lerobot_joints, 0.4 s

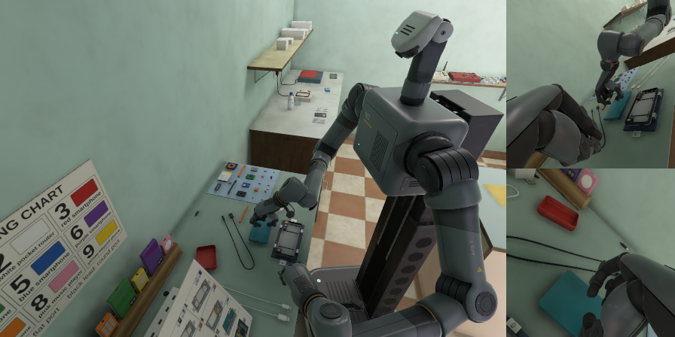R joints 15 20 -60 105 -13 -86 78, 468 -19 869, -1 0 -100, 98 -22 -1, 10, tips 18 28 108, 26 65 109, 6 44 75, -13 40 67. L joints -12 37 14 95 -79 85 99, 408 284 981, 8 -43 -90, -34 84 -43, 0, tips 16 -41 123, 24 -52 125, 6 -51 124, -13 -52 121. Torso joints 757. Base. Camera 530 687 1687, -3 -80 -60, -100 6 -3
{"right_j1.pos": 15.0, "right_j2.pos": 20.3, "right_j3.pos": -59.6, "right_j4.pos": 104.7, "right_j5.pos": -13.0, "right_j6.pos": -85.8, "right_j7.pos": 77.9, "right_grip.pos": 10, "right_thumb_x.pos": 17.5, "right_thumb_y.pos": 28.1, "right_thumb_z.pos": 107.7, "right_index_x.pos": 25.6, "right_index_y.pos": 64.9, "right_index_z.pos": 108.8, "right_middle_x.pos": 5.6, "right_middle_y.pos": 43.9, "right_middle_z.pos": 74.8, "right_ring_x.pos": -13.1, "right_ring_y.pos": 40.5, "right_ring_z.pos": 66.5, "left_j1.pos": -11.9, "left_j2.pos": 36.5, "left_j3.pos": 14.0, "left_j4.pos": 95.0, "left_j5.pos": -79.4, "left_j6.pos": 85.5, "left_j7.pos": 98.8, "left_grip.pos": 0, "left_thumb_x.pos": 16.2, "left_thumb_y.pos": -41.3, "left_thumb_z.pos": 123.2, "left_index_x.pos": 23.9, "left_index_y.pos": -52.3, "left_index_z.pos": 124.9, "left_middle_x.pos": 5.6, "left_middle_y.pos": -50.6, "left_middle_z.pos": 124.4, "left_ring_x.pos": -13.0, "left_ring_y.pos": -51.6, "left_ring_z.pos": 121.1, "t1.pos": 756.8, "forward.pos": 0.0, "left.pos": 0.0, "turn_left.pos": 0.0}

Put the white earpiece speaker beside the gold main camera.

{"right_j1.pos": 14.8, "right_j2.pos": 39.0, "right_j3.pos": -51.3, "right_j4.pos": 111.8, "right_j5.pos": 4.5, "right_j6.pos": -67.3, "right_j7.pos": 58.8, "right_grip.pos": 10, "right_thumb_x.pos": 17.6, "right_thumb_y.pos": 28.1, "right_thumb_z.pos": 107.7, "right_index_x.pos": 25.2, "right_index_y.pos": 64.2, "right_index_z.pos": 108.8, "right_middle_x.pos": 5.6, "right_middle_y.pos": 43.9, "right_middle_z.pos": 75.0, "right_ring_x.pos": -13.1, "right_ring_y.pos": 40.4, "right_ring_z.pos": 66.9, "left_j1.pos": -11.9, "left_j2.pos": 36.5, "left_j3.pos": 14.0, "left_j4.pos": 94.9, "left_j5.pos": -79.5, "left_j6.pos": 85.4, "left_j7.pos": 98.8, "left_grip.pos": 0, "left_thumb_x.pos": 16.4, "left_thumb_y.pos": -44.0, "left_thumb_z.pos": 122.4, "left_index_x.pos": 23.9, "left_index_y.pos": -50.0, "left_index_z.pos": 124.0, "left_middle_x.pos": 5.6, "left_middle_y.pos": -49.8, "left_middle_z.pos": 124.1, "left_ring_x.pos": -13.5, "left_ring_y.pos": -51.8, "left_ring_z.pos": 121.1, "t1.pos": 756.9, "forward.pos": -0.1, "left.pos": 0.0, "turn_left.pos": 0.0}
